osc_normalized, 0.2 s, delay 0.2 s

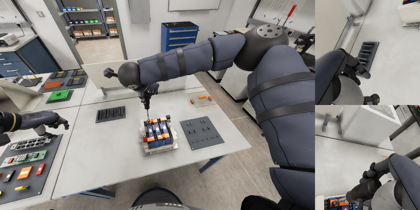R 508 29 305, 1 1 -100, 91 -41 1, 24, tips 15 25 124, 25 63 126, 7 65 125, -10 43 56, -22 42 51. L 389 401 243, 0 0 -100, -82 57 0, 19, tips 15 -23 125, 16 -70 125, 6 -43 74, -10 -40 66, -21 -39 59. Base. Camera 128 -3 675, 67 -4 -74, -5 -100 0

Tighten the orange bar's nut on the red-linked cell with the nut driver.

[0.002, 0.001, -0.006, 0.002, -0.004, -0.671, 0.81, 0.000, 0.000, 0.000, 0.000, 0.000, 0.000, 0.000, 0.000, 0.000, 0.000, 0.000, 0.000, 0.000, 0.000, 0.000, 0.000, 0.000, 0.000, 0.000, 0.000, 0.000, 0.61, 0.000, 0.000, 0.000, 0.000, 0.000, 0.000, 0.000, 0.000, 0.000, 0.000, 0.000, 0.000, 0.000, 0.000, 0.000, 0.000, 0.000, 0.000]
